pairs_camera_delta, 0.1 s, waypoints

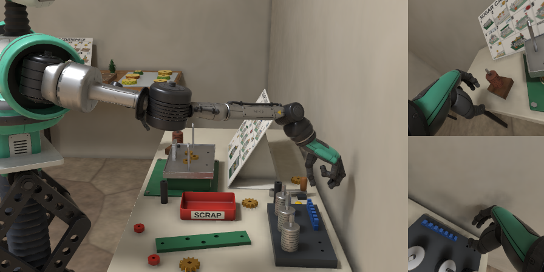R 321 125 1224, 0 94 34, 100 3 -8, 32, tips 14 23 124, 23 70 125, 6 70 125, -10 40 66, -22 39 59. L -208 -48 1877, 26 86 45, -82 44 -38, 43, tips 15 -17 125, 24 -76 125, 7 -76 125, -10 -40 66, -21 -39 60. Base. Camera 692, 0 -95 -33

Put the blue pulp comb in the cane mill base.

R: position x=+0 y=+0 z=+0 rotation rx=-0.5 ry=+0.0 rz=+0.0 grip=+1 thumb thumb_x=+0 thumb_y=+0 thumb_z=+0 index index_x=+0 index_y=+1 index_z=+0 ring ring_x=+0 ring_y=+0 ring_z=+0 little little_x=+1 little_y=+1 little_z=+0 | L: position x=+0 y=+0 z=+0 rotation rx=-0.4 ry=-0.4 rz=-0.3 grip=+1 thumb thumb_x=+0 thumb_y=+0 thumb_z=+0 middle middle_x=+0 middle_y=+0 middle_z=+0 ring ring_x=+0 ring_y=+0 ring_z=+0 little little_x=+0 little_y=+0 little_z=+0 | base forward=+13 left=+20 turn_left=+0.0
